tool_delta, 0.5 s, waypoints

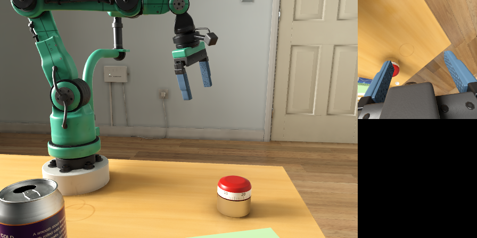R 42 72 663, 23 96 14, 57 -25 78, 76. Camera 289, 0 21 98, 100 0 0

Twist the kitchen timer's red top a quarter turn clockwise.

R445423522480497606500
